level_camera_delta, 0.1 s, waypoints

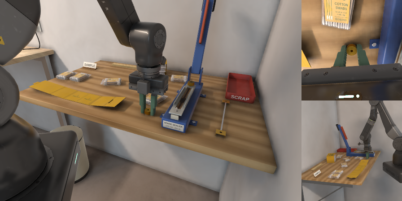R -6 294 479, -1 100 -1, 92 1 -39, 23. Base. Camera 309, 0 47 88, 100 -1 0

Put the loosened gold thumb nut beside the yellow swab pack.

R500500500500501499515 B500500500
